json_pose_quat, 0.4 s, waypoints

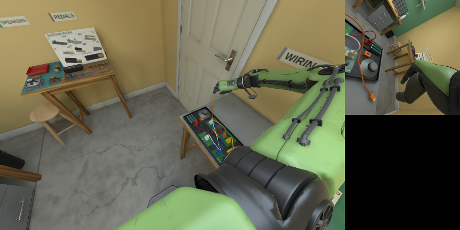R 476 -564 143, 48 -16 -86, 51 85 12, 14, tips 15 27 125, 15 67 126, 6 43 74, -10 40 66. Base. Head -29 52. Camera 116 -37 630, 55 -30 -78, -48 -88 0
{"arm": {"position": [0.476, -0.564, 0.143], "rotation": [0.261, 0.273, 0.926, -0.010], "gripper": 0.014, "thumb": [0.015, 0.027, 0.125], "index": [0.015, 0.067, 0.126], "middle": [0.006, 0.043, 0.074], "ring": [-0.010, 0.040, 0.066]}, "base": [0.000, 0.000, 0.000], "head": [-0.500, 0.899]}

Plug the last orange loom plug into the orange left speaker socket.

{"arm": {"position": [0.477, -0.565, 0.055], "rotation": [0.260, 0.272, 0.927, -0.007], "gripper": 0.013, "index": [0.015, 0.067, 0.125], "middle": [0.007, 0.043, 0.074], "ring": [-0.010, 0.041, 0.066]}}
